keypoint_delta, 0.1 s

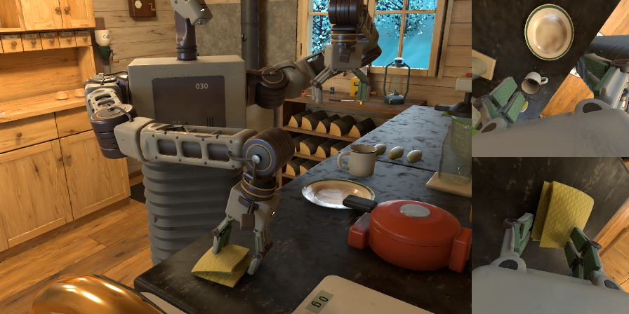R -6 452 698, -25 96 13, -85 -28 44, 69. L 270 230 1059, 0 100 0, -99 0 -12, 112. Camera 1383, -1 34 94, 100 3 0

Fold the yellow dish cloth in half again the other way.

R504500498496501501490493504 L500500500500500500500500500
